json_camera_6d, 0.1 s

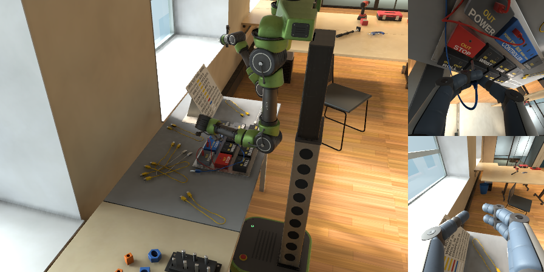R 158 -613 2404, 15 -22 96, 99 -2 -16, 24, tips 0 -21 145, 12 20 147, -12 20 147. L 79 9 2060, 45 54 71, -29 -66 69, 0, tips 0 10 144, 12 3 140, -12 -14 146. Base. Camera 1313, -2 -84 -55
{"right": {"position": [0.158, -0.613, 2.404], "rotation": [-0.057, -0.976, -0.209, 0.987, -0.023, -0.160], "gripper": 0.024, "thumb": [0.000, -0.021, 0.145], "index": [0.012, 0.020, 0.147], "middle": [-0.012, 0.020, 0.147]}, "left": {"position": [0.079, 0.009, 2.060], "rotation": [-0.845, 0.516, 0.141, -0.289, -0.663, 0.690], "gripper": 0.000, "thumb": [0.000, 0.010, 0.144], "index": [0.012, 0.003, 0.140], "middle": [-0.012, -0.014, 0.146]}, "base": [0.000, 0.000, 0.000]}

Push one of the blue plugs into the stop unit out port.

{"right": {"position": [0.158, -0.613, 2.404], "rotation": [-0.057, -0.976, -0.209, 0.987, -0.023, -0.160], "gripper": 0.024, "thumb": [0.000, -0.021, 0.145], "index": [0.012, 0.020, 0.146], "middle": [-0.012, 0.020, 0.147]}, "left": {"position": [0.078, 0.040, 2.087], "rotation": [-0.825, 0.542, 0.163, -0.320, -0.684, 0.656], "gripper": 0.000, "thumb": [0.000, -0.009, 0.134], "index": [0.012, 0.007, 0.138], "middle": [-0.012, 0.015, 0.129]}, "base": [0.000, 0.000, 0.000]}
